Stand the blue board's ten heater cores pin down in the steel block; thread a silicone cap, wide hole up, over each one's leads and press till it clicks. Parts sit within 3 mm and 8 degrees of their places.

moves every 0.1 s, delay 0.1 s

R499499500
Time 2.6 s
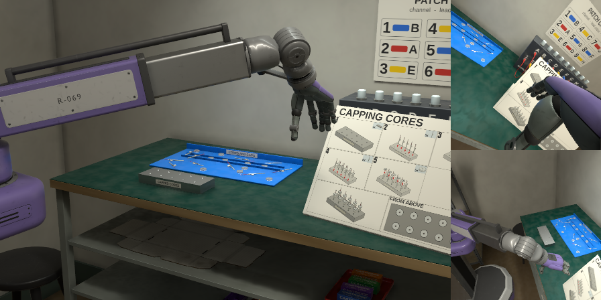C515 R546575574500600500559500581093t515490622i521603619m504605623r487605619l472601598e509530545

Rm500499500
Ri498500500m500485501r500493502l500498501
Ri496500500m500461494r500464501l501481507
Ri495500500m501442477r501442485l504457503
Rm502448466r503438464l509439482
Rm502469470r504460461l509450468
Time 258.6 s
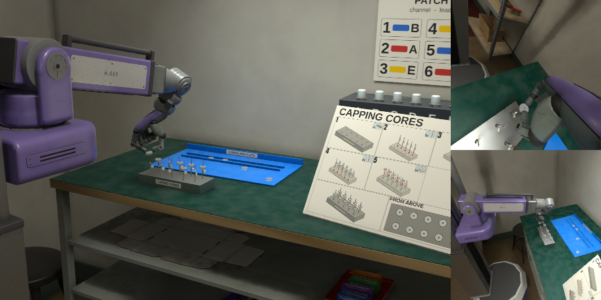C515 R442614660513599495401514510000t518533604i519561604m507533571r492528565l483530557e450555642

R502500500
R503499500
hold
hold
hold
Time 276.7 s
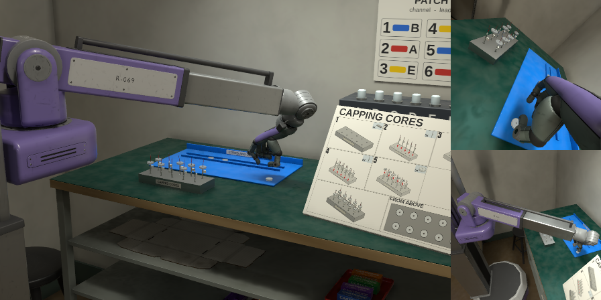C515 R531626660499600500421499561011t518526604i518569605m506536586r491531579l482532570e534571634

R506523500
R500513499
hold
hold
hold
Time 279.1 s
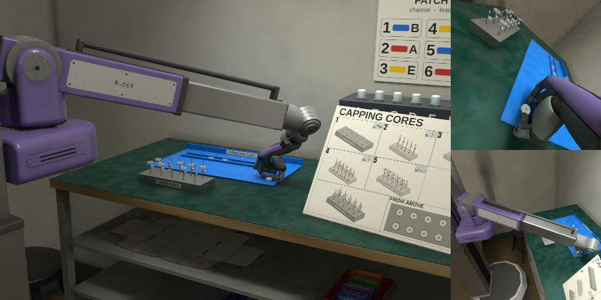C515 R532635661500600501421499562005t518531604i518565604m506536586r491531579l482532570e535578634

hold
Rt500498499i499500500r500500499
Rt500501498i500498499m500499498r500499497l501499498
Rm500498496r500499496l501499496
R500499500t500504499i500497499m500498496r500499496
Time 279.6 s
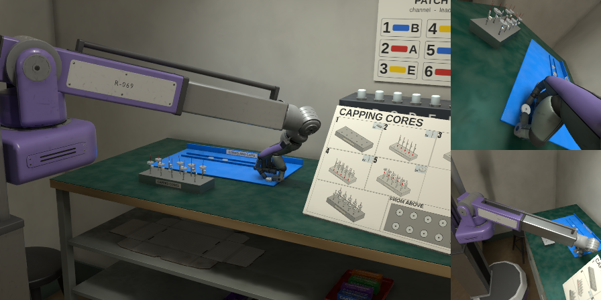C515 R532635660500600501421499562004t517531603i518563604m506536585r491531578l482532569e535579634

R500498500i500497500m500498496r500499496l501499496
R500497500i500496499m500498496r500499496l501499496
Rm500499496r500499496
Rt501504499i501496499m500499496r500499496l501500497
R499499499i501496499m500499496r500499496
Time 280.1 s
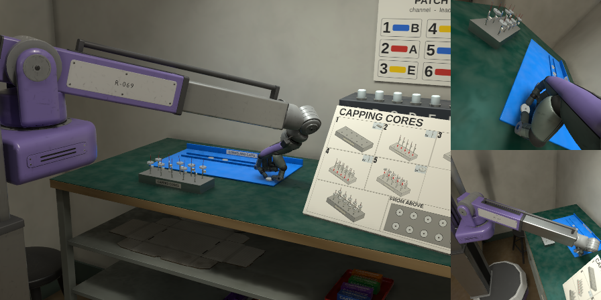C515 R532635661500600500421500562000t517532604i519561604m506533579r492530572l483530563e535578634

Rt501505498i501495498m500499496r500499496l501500498
Rt500505498m500499496r500499496l501500497
R500498499m500500496r500499496
R500494499
R497490498m500500497r500500497l500501498
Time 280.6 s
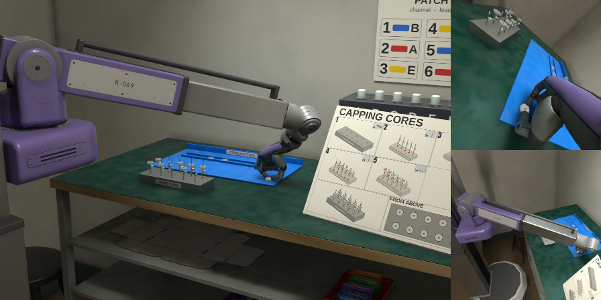C515 R532634660500600500421500562000t518533604i519561604m507532573r492528567l483530559e535577634

R491488496500498499500
R480486492501495499500
R467482486502492498500t500505497m500500499r500501497
R454479481502489498500
R446476477502487498500
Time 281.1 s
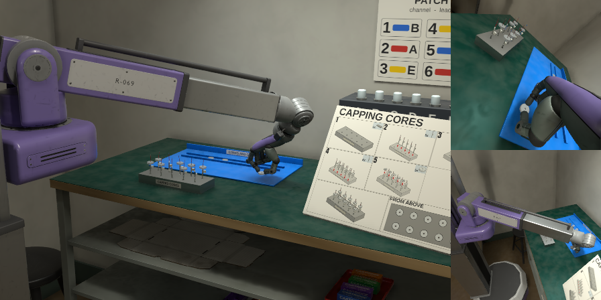C515 R522627656502600502416501555000t518533605i519561604m507532571r492529565l483531556e522569630

R441475475503485497500
R441475475503485497500
R441475475503485498500
R442475475502485498500
R450479479502487498500
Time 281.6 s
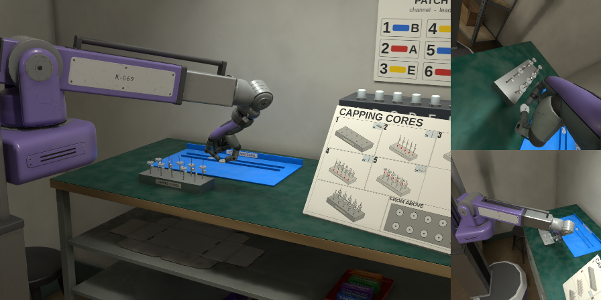C515 R491613644507599509405504531000t518533604i519561604m507532570r492529564l483531556e491556620

R462484484501490499500
R476492490501494500500
R490501496
R498504499500499501500
R500502500
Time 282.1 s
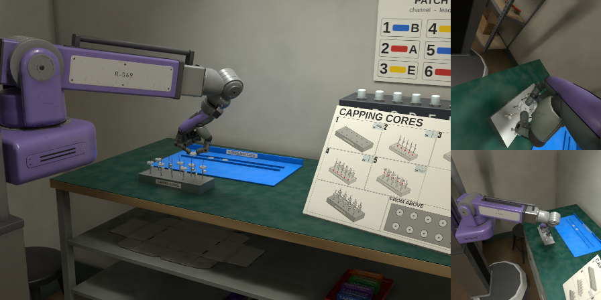C515 R476609639508599512402505519000t518533604i519561604m507532570r492529564l483531556e480553617

hold
hold
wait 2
R501500499
hold
hold
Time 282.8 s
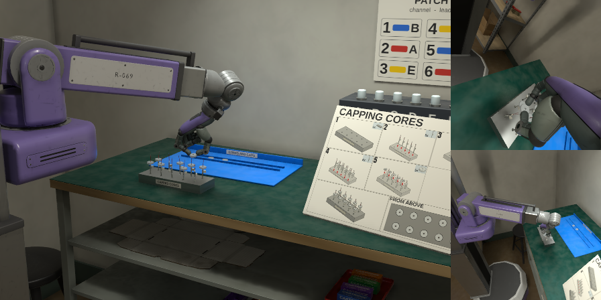C515 R477609639507599512402505518000t518533604i519561604m507532570r492529564l483531556e481554617

hold
R500500499500500499500
R500502499
R501504500500500498500
R501505500501500498500
R501505500501500498500
R501505500
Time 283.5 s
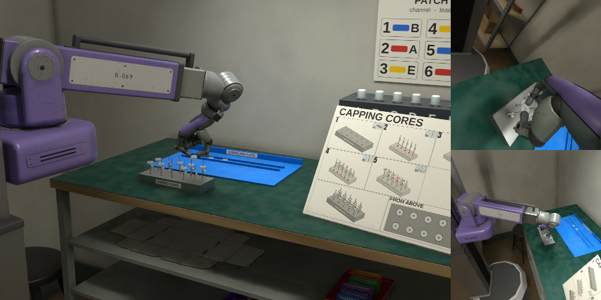C515 R477611639510599512402507518000t518533604i519561604m507532570r492529564l483531556e480555617

R501504500500501499500
R500503500
R500503500
hold
R500501500
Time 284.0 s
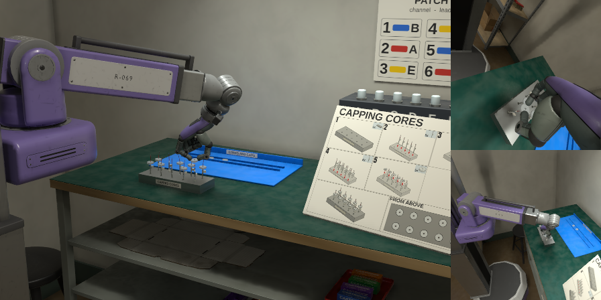C515 R477614639511599512402508519000t518533604i519561604m507532570r492529564l483531556e480556617

R501500500
R501500500
R501500501
hold
hold
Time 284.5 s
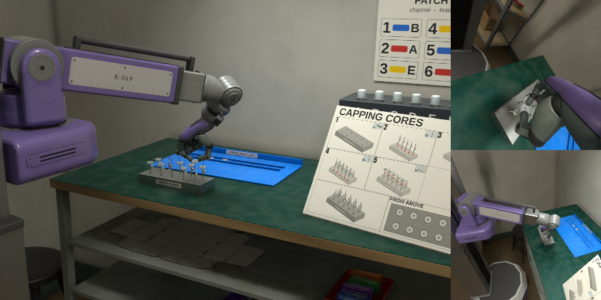C515 R478614640511599512402508519000t518533604i519561604m507532570r492529564l483531556e480557618

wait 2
R500499500
hold
R500500500
R500501500
R500502500
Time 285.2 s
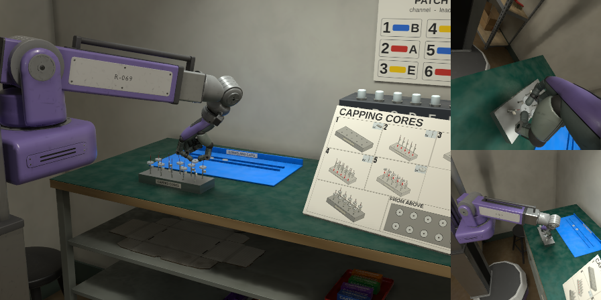C515 R478614640511599512402508519000t518533604i519561604m507532570r492529564l483531556e480557618

hold
hold
R500500499
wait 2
R500504499496499502500
R501508499492499505500
